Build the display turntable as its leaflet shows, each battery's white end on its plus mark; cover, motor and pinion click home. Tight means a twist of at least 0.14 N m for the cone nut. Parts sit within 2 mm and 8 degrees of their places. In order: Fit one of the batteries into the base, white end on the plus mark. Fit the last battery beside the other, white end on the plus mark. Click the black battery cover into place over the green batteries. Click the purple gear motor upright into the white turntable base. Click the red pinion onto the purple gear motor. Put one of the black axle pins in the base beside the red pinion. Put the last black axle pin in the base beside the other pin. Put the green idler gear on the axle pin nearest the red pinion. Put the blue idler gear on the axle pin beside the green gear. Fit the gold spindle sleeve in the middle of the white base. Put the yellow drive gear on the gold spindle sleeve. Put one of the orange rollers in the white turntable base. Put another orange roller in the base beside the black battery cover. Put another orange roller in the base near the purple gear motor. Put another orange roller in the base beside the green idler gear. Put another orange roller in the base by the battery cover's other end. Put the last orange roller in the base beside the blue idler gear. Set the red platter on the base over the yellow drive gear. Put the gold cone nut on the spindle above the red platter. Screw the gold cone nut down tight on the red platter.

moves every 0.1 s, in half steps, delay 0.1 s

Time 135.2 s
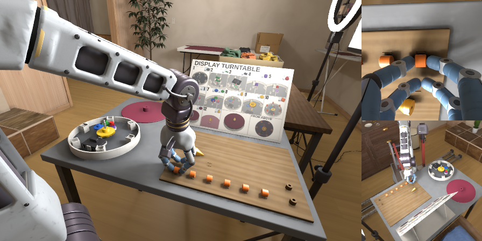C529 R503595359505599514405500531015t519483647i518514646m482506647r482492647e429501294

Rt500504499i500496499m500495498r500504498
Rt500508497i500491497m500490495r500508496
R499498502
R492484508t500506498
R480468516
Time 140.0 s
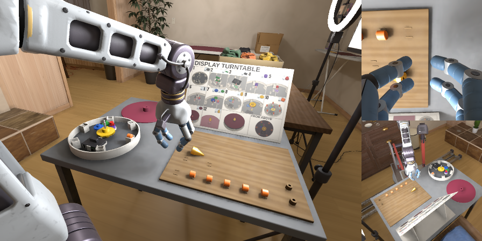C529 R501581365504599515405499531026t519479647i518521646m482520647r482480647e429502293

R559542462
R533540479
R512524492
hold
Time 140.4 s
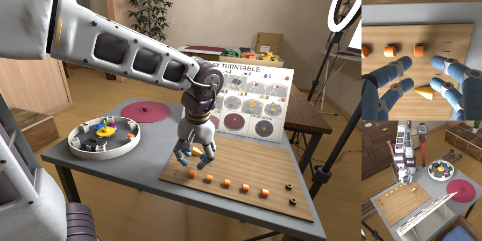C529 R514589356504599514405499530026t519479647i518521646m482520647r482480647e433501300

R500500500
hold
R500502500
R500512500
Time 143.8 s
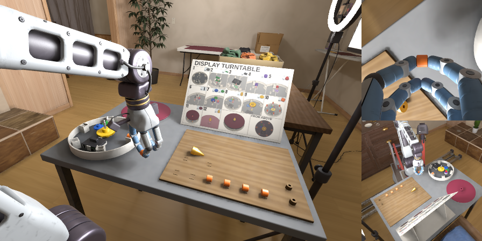C529 R476585365511599507437502577012t519487647i518515646m482505646r482493646e429505276

R387498527502548501500
R389500527502548501500
R406504522502540501500
R432508517501528503500
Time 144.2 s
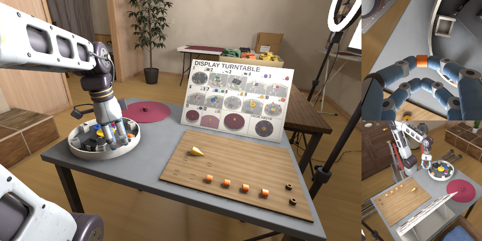C529 R455584369515599504464501593012t519487647i518515646m482505646r482493646e443505274

R463506511499516502500
R485504505
hold
hold
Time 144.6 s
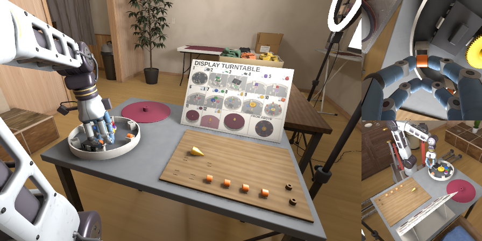C529 R443586372515599501482501598012t519487647i518515646m482505646r482493646e447503280

hold
R500504500
R500508500
R500510500500498500500
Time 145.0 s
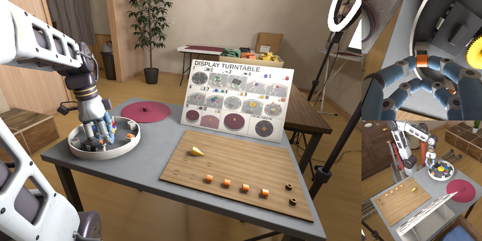C529 R443586372515599502481501598012t519487647i518515646m482505646r482493646e447503279

R500510500
R500512500
R500512500
R500508500
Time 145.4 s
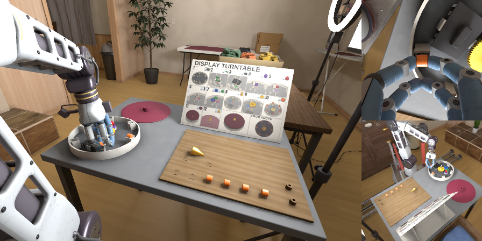C529 R443588372515599502480501598012t519487647i518515646m482505646r482493646e447503280

hold
hold
Rr500507497
Rt500503499i500496499m500496499r500503499
R500498500t500499500i500500501m500501500r500500501
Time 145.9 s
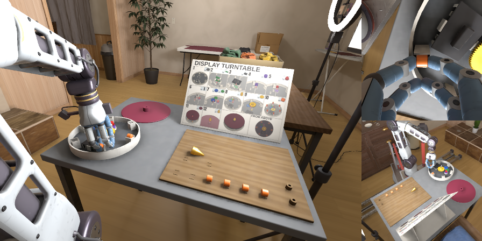C529 R443589372515599502480501598012t519487647i518515646m482505646r482493646e447503280

Ri500501500r500499500
Rt500499500
Rt500499500i500501499m500501500r500499499
R500496500t500498500i500502500m500502500r500498500
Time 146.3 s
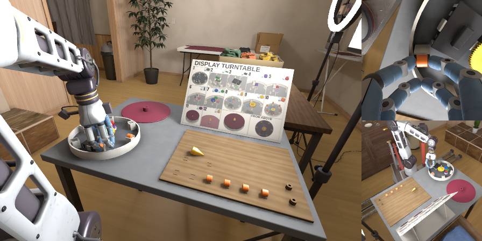C529 R443589372515599502480501598015t519485647i518516647m482506647r482491647e447503280

R504480500t500495500i500505500m500506500r500494500
R514464497500496500500t500493500i500507500m500512500r500489500
R547458487500482500500t500496500m500512500
R581464477499470502500i500502500
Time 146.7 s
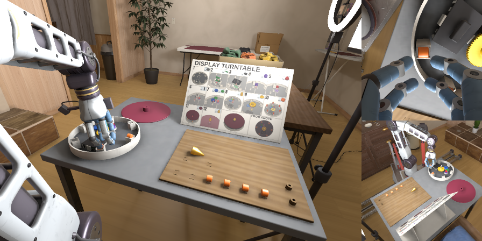C529 R445584372515599502478501597026t519480647i518521647m482514647r482485646e446503279

R604474474499462502500i500499500
R611484473499460502500i500498500
R614490471498458499500i500498500
R616496472498458499500
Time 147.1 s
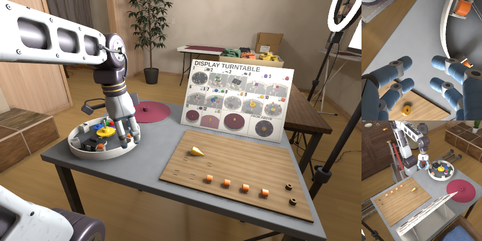C529 R467579366511599506452500588026t519479647i518522647m482520647r482480646e435506272

R616500472500458500500
R616504472501458498500
R616506472501456498500
R616512472499456497500
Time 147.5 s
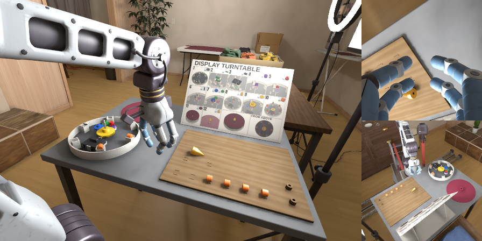C529 R491579360508599510427499569025t519479647i518521647m482520647r482480646e424504282

R617516473501458498500
R615522474501460498500
R606530475502462496500
R589536479502466496500
